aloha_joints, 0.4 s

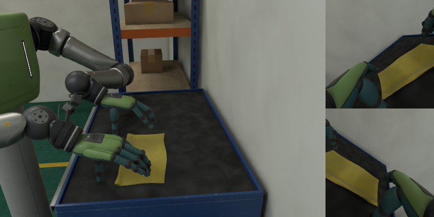R joints 67 57 -79 113 32 -44 58, 593 -171 991, 30 15 -94, 90 29 34, 96, tips 16 -19 121, 21 106 124, 4 106 125, -13 107 122, -28 104 102. L joints 58 19 -76 115 4 -110 88, 527 28 990, 33 6 -94, -90 -29 -33, 96, tips 16 20 120, 21 -102 125, 4 -106 125, -13 -106 121, -28 -104 102. Camera 869 -624 1388, -32 85 -41, 94 34 -3
[1.010, 0.332, -1.322, 2.005, 0.068, -1.913, 1.540, 1.00, 0.016, 0.020, 0.120, 0.021, -0.102, 0.125, 0.004, -0.106, 0.125, -0.013, -0.106, 0.121, -0.028, -0.104, 0.102, 1.162, 0.987, -1.379, 1.971, 0.558, -0.775, 1.012, 1.00, 0.016, -0.019, 0.121, 0.021, 0.106, 0.124, 0.004, 0.106, 0.125, -0.013, 0.107, 0.122, -0.028, 0.104, 0.102]

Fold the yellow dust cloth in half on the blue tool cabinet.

[1.005, 0.333, -1.336, 2.001, 0.054, -1.908, 1.544, 1.00, 0.015, 0.021, 0.119, 0.021, -0.106, 0.124, 0.004, -0.107, 0.125, -0.013, -0.107, 0.121, -0.028, -0.104, 0.103, 1.144, 0.987, -1.379, 1.969, 0.529, -0.764, 1.026, 1.00, 0.015, -0.022, 0.119, 0.021, 0.106, 0.124, 0.004, 0.107, 0.125, -0.013, 0.107, 0.122, -0.028, 0.104, 0.102]
